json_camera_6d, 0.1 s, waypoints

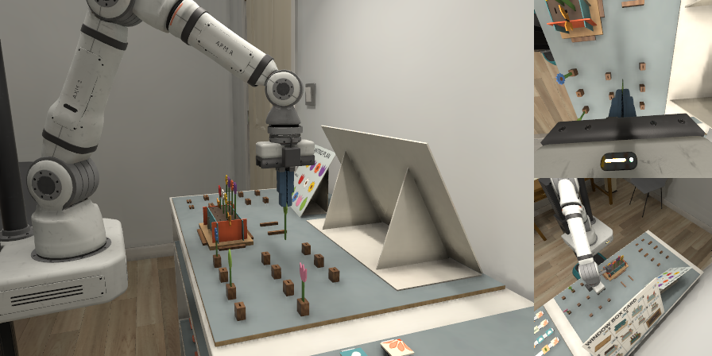R 38 45 814, 2 98 21, 95 -8 29, 1. Camera 359, -1 -98 -21
{"arm": {"position": [0.038, 0.045, 0.814], "rotation": [-0.297, -0.194, 0.935, 0.955, -0.076, 0.288], "gripper": 0.001}}

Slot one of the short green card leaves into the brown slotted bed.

{"arm": {"position": [-0.023, 0.031, 0.833], "rotation": [-0.291, -0.196, 0.936, 0.957, -0.073, 0.282], "gripper": 0.000}}
